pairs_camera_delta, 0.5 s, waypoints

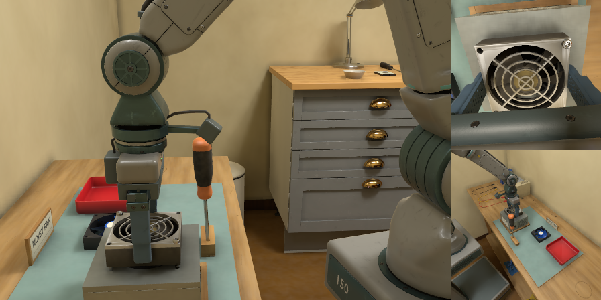R -106 111 588, 0 95 31, 7 31 -95, 92. Camera 408, 0 -95 -30

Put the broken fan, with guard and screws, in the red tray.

position x=+0 y=-7 z=-3 grip=-10
